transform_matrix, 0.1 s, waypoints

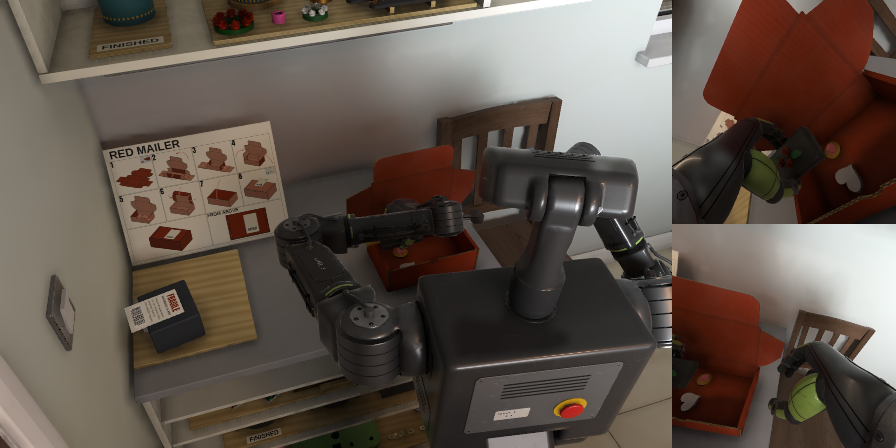R 519 -162 983, 9 41 -91, 100 -1 10, 40, tips 15 20 124, 24 74 125, 6 74 125, -10 40 66, -22 39 60. L 499 79 906, 19 30 -93, -95 -17 -25, 52, tips 16 -14 124, 24 -81 126, 7 -81 126, -10 -43 56, -22 -42 51. Base. Camera -445 299 1794, 75 -6 -66, -11 -99 -3
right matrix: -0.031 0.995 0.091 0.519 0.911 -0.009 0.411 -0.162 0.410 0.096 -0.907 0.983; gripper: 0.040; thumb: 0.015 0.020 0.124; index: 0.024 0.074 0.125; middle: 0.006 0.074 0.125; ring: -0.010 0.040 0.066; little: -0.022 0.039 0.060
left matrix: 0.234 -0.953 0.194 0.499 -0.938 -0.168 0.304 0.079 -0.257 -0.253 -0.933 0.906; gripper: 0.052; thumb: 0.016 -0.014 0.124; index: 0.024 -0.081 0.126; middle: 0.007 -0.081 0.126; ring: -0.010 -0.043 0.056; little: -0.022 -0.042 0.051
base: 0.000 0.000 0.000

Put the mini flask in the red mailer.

right matrix: -0.028 0.995 0.095 0.518 0.912 -0.013 0.409 -0.162 0.408 0.098 -0.907 0.983; thumb: 0.015 0.020 0.125; middle: 0.006 0.073 0.125; little: -0.021 0.039 0.060
left matrix: 0.303 -0.939 0.165 0.507 -0.921 -0.244 0.304 0.056 -0.245 -0.244 -0.938 0.905; gripper: 0.038; thumb: 0.018 -0.044 0.118; index: 0.022 -0.066 0.124; middle: 0.005 -0.065 0.121; little: -0.021 -0.042 0.051
